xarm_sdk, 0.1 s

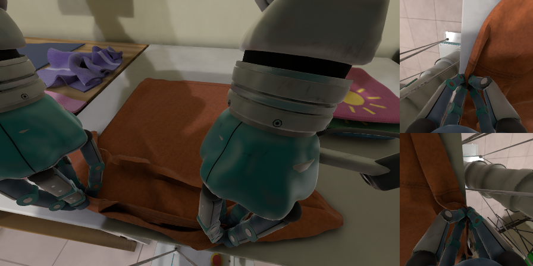R 189 -11 48, -36 9 -93, -59 75 30, 1, tips 0 -7 123, 7 0 128, 0 8 126, -7 0 128. L 196 172 39, -23 -5 -97, 62 76 -19, 0, tips 0 8 124, 7 0 126, 0 -5 127, -9 0 126. Base. Head 9 49. Camera 154 12 232, 65 10 -75, 15 -99 0
right.set_servo_cartesian([189.0, -11.3, 48.0, 162.0, -12.7, -137.9])
right.set_gripper_position(10)
right.move_thumb(0.0, -6.8, 123.4)
right.move_index(6.8, 0.0, 127.9)
right.move_middle(0.0, 8.1, 126.3)
right.move_ring(-6.8, 0.0, 127.7)
left.set_servo_cartesian([195.6, 172.4, 38.6, -169.0, -8.3, 139.2])
left.set_gripper_position(0)
left.move_thumb(0.0, 7.8, 124.3)
left.move_index(7.3, 0.0, 126.2)
left.move_middle(0.0, -4.9, 127.4)
left.move_ring(-9.3, 0.0, 126.0)
base.move(0.0, 0.0, 0.0)
head.move(8.6, 48.7)

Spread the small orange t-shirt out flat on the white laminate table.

right.set_servo_cartesian([183.3, -15.9, 39.2, 163.0, -12.2, -138.1])
right.set_gripper_position(0)
right.move_thumb(0.0, 16.4, 107.2)
right.move_index(-34.2, 0.0, 95.7)
right.move_middle(0.0, -28.8, 93.9)
right.move_ring(33.9, 0.0, 96.3)
left.set_servo_cartesian([193.8, 173.6, 32.3, -169.3, -8.4, 139.2])
left.move_thumb(0.0, -17.5, 106.5)
left.move_index(-29.8, 0.0, 94.9)
left.move_middle(0.0, 35.5, 96.1)
left.move_ring(27.4, 0.0, 95.3)
